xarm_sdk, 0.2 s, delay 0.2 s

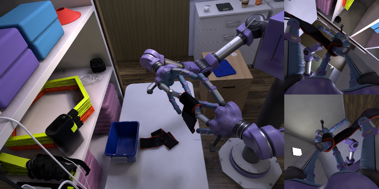R 682 -125 546, 0 98 -22, -99 -3 -16, 3, tips 0 -12 182, 115 0 177, 1 11 183, -116 0 177. L 679 -52 545, 0 -97 -22, 98 -4 17, 3, tips 0 12 181, 128 0 171, 0 -10 183, -129 0 170. Camera 1078 303 1140, -30 -66 -69, -83 54 -15
right.set_servo_cartesian([682.3, -125.1, 546.1, -144.3, 74.1, -53.3])
right.set_gripper_position(12)
right.move_thumb(0.0, -11.7, 182.1)
right.move_index(115.3, 0.1, 177.1)
right.move_middle(0.7, 10.6, 183.3)
right.move_ring(-115.9, -0.1, 177.2)
left.set_servo_cartesian([678.5, -52.3, 544.6, 142.7, 73.7, 51.7])
left.set_gripper_position(12)
left.move_thumb(0.0, 12.0, 180.8)
left.move_index(128.5, 0.1, 171.2)
left.move_middle(0.1, -10.3, 183.1)
left.move_ring(-129.0, -0.4, 170.3)

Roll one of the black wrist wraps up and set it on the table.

right.set_servo_cartesian([682.3, -124.9, 546.2, -144.1, 74.2, -53.2])
right.set_gripper_position(0)
right.move_thumb(0.0, 3.5, 174.0)
right.move_index(115.1, 0.1, 177.1)
right.move_middle(-0.5, -8.1, 173.5)
right.move_ring(-115.8, -0.1, 177.3)
left.set_servo_cartesian([681.3, -51.1, 544.8, 142.8, 73.6, 51.8])
left.set_gripper_position(0)
left.move_thumb(0.0, 1.0, 175.8)
left.move_index(120.6, 0.1, 175.1)
left.move_middle(0.1, 5.7, 175.1)
left.move_ring(-122.6, 0.3, 174.0)
